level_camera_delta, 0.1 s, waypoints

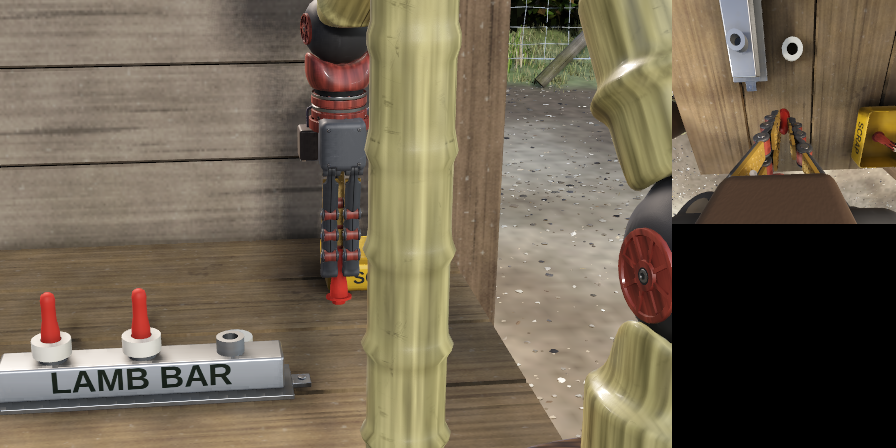R 4 479 1258, 0 100 1, -12 -1 99, 11. Camera 604, 0 33 95, 100 0 0

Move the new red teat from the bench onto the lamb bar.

R420470440499445500498
